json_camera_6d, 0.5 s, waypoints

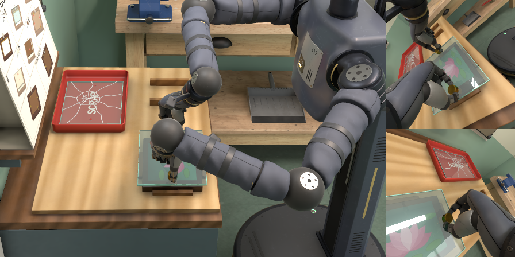R -58 4 1719, -4 81 59, -70 -44 56, 9, tips 14 30 124, 15 63 125, 6 45 63, -10 42 57, -22 40 52. L -49 109 1577, -4 80 60, 1 60 -80, 8, tips 17 -31 124, 15 -64 125, 7 -45 63, -10 -42 57, -22 -41 51. Base. Camera 1092, 3 -80 -59
{"right": {"position": [-0.058, 0.004, 1.719], "rotation": [-0.714, 0.393, -0.580, -0.700, -0.441, 0.562], "gripper": 0.009, "thumb": [0.014, 0.030, 0.124], "index": [0.015, 0.063, 0.125], "middle": [0.006, 0.045, 0.063], "ring": [-0.010, 0.042, 0.057], "little": [-0.022, 0.040, 0.052]}, "left": {"position": [-0.049, 0.109, 1.577], "rotation": [0.999, 0.028, 0.032, 0.009, 0.596, -0.803], "gripper": 0.008, "thumb": [0.017, -0.031, 0.124], "index": [0.015, -0.064, 0.125], "middle": [0.007, -0.045, 0.063], "ring": [-0.010, -0.042, 0.057], "little": [-0.022, -0.041, 0.051]}, "base": [0.000, 0.000, 0.000]}

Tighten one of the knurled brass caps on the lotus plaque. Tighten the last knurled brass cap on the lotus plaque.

{"right": {"position": [-0.059, 0.002, 1.719], "rotation": [-0.222, 0.570, -0.791, -0.975, -0.157, 0.160], "gripper": 0.014, "thumb": [0.014, 0.027, 0.124], "index": [0.017, 0.068, 0.125], "middle": [0.006, 0.044, 0.065], "ring": [-0.010, 0.041, 0.058], "little": [-0.022, 0.039, 0.053]}, "left": {"position": [-0.049, 0.107, 1.577], "rotation": [0.834, -0.300, 0.463, 0.551, 0.508, -0.662], "gripper": 0.015, "thumb": [0.016, -0.027, 0.125], "index": [0.016, -0.068, 0.125], "middle": [0.006, -0.045, 0.063], "ring": [-0.010, -0.042, 0.057], "little": [-0.021, -0.041, 0.052]}, "base": [0.000, 0.000, 0.000]}
